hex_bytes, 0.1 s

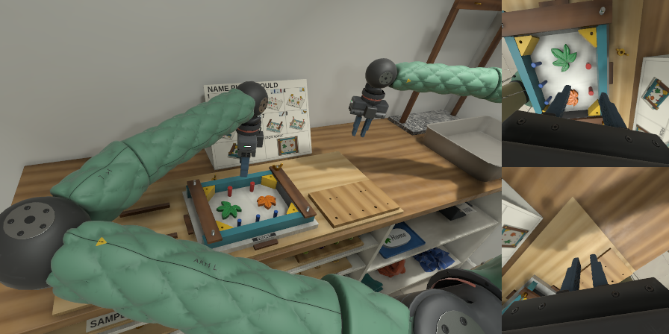R 422 466 858, 0 100 0, 99 0 -13, 19. L 24 497 657, 0 100 0, -5 0 100, 53. Camera 647, 6 60 80, 100 -9 0

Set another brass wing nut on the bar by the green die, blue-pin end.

8007FF800800800800D328EF75E8128177FE767843
